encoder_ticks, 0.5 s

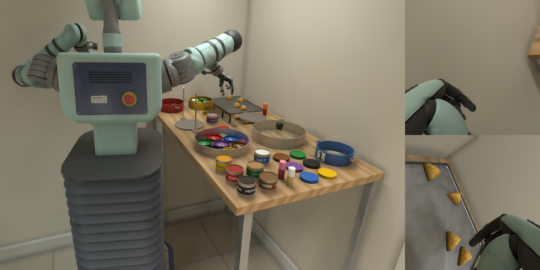R joints 109 79 -120 85 106 -98 122, 514 -517 88, -30 -11 -95, 35 -94 -1, 27, tips 12 12 104, 12 67 105, 6 36 62. L joints 67 51 -20 134 128 -154 127, 432 151 217, 0 -1 -100, -99 17 0, 28, tips 13 -12 104, 13 -67 106, 6 -37 62. Torso joints 204. Base. Camera -1052 -157 503, 91 -13 -38, -13 -99 3
3288,2944,685,3017,3249,936,3438,27,12,12,104,12,67,105,6,36,62,2816,2623,1817,3577,3503,300,3492,28,13,-12,104,13,-67,106,6,-37,62,204,0,0,2048

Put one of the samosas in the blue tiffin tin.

3177,2874,688,2803,3285,962,3347,28,12,11,104,12,66,105,6,36,62,2816,2624,1817,3578,3504,301,3493,28,13,-12,104,13,-67,106,6,-37,63,204,0,0,2048
